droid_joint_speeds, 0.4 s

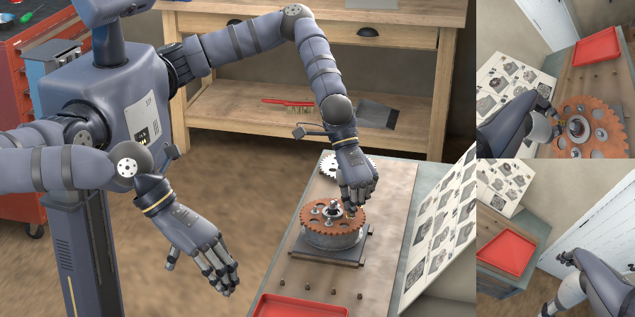R joints 5 107 4 118 -90 58 -146, 468 -397 1105, 0 0 -100, 100 0 0, 96, tips 15 -12 123, 21 106 124, 4 106 125, -13 107 122, -28 104 102. L joints 111 33 -123 96 93 -31 19, 586 82 974, 0 0 -100, -71 70 0, 2, tips 15 -34 125, 16 -58 127, 7 -45 63, -10 -43 56, -21 -42 51. Torso joints 693. Base. Camera 939 -1207 1826, -38 79 -48, 91 42 -4

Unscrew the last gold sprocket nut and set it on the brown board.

[0.02, -0.02, -0.02, 0.00, -0.01, 0.00, -0.01, 0.00, 0.000, 0.000, 0.000, 0.000, 0.000, 0.000, 0.000, 0.000, 0.000, 0.000, 0.000, 0.000, 0.000, 0.000, 0.000, -0.62, 0.06, 0.84, -0.57, 0.97, -0.77, -2.33, 0.87, -0.001, 0.015, 0.000, -0.003, -0.019, -0.002, 0.000, -0.002, 0.010, 0.000, 0.003, 0.006, -0.001, 0.002, 0.002, 0.002, 0.000, 0.000, 0.000]
